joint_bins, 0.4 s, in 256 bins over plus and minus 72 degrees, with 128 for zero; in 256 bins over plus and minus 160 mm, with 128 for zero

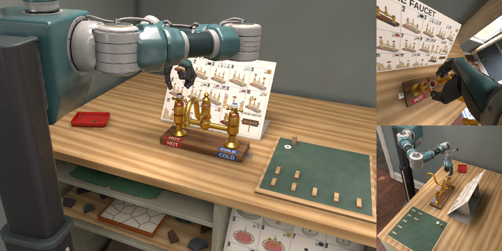R joints 85 47 -91 120 54 -110 121, 495 -180 1082, -1 -1 -100, 59 -80 0, 45, tips 15 17 124, 23 76 125, 6 77 125, -10 41 66, -22 39 59. Torso joints 812. Base. Camera -636 -498 1512, 87 22 -45, 25 -97 2

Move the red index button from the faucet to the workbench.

130 127 126 128 129 129 129 117 128 128 128 128 128 128 128 128 128 128 128 128 128 128 128 126 128 128 128
